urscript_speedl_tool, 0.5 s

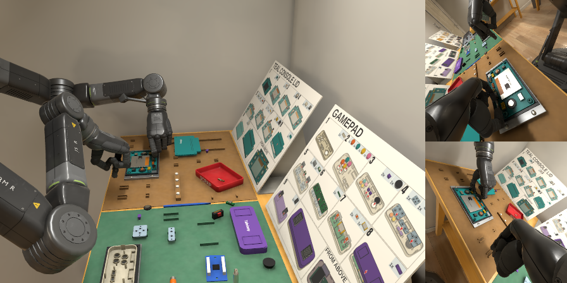R -257 473 866, 0 100 0, 83 0 56, 0, tips 21 44 80, 17 47 124, 6 43 74, -10 40 66, -22 38 60. L -186 529 1088, 0 100 0, -16 0 99, 10, tips 18 -29 107, 18 -63 107, 6 -45 62, -10 -43 56, -22 -41 51. Base. Camera 538, 0 41 91, 100 1 0

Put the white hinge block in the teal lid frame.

speedl(in_tool([0.000, 0.000, 0.000, 0.00, 0.00, 0.00]), a=5) # right
rq_move(255) # right
set_thumb([0.000, 0.000, 0.000]) # right
set_index([0.000, 0.000, 0.000]) # right
set_middle([0.000, 0.000, 0.000]) # right
set_ring([0.000, 0.000, 0.000]) # right
set_little([0.000, 0.000, 0.000]) # right
speedl(in_tool([-0.001, 0.000, -0.016, 0.00, 0.00, 0.00]), a=5) # left
rq_move(225) # left
set_thumb([0.000, 0.000, 0.000]) # left
set_index([0.000, -0.002, 0.000]) # left
set_middle([0.000, -0.001, 0.003]) # left
set_ring([0.000, 0.001, 0.002]) # left
set_little([0.000, 0.001, 0.002]) # left
set_base([0.000, 0.000, 0.000])
